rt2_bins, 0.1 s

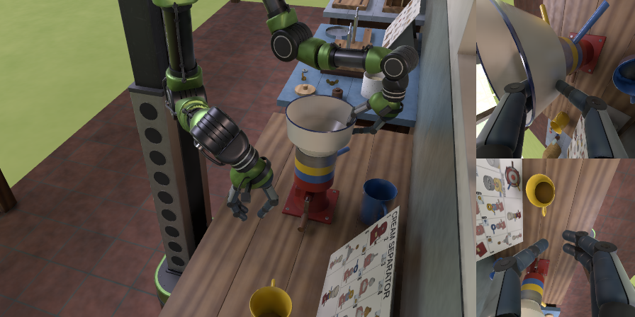R 322 -430 357, 0 0 -100, -97 -25 0, 21, tips 0 -20 145, 12 19 146, -12 18 147. L 495 9 335, -63 -5 -77, 77 1 -63, 0, tips 0 7 145, 12 -8 146, -12 -9 146. Base. Camera 540 -1064 1041, -29 73 -62, 94 34 -3

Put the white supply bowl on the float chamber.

0 128 128 128 128 128 128 213 128 128 128 128 128 128 128 128 128 128 128 126 128 128 128 255 128 128 128 128 128 128 128 128 128 128 128 128
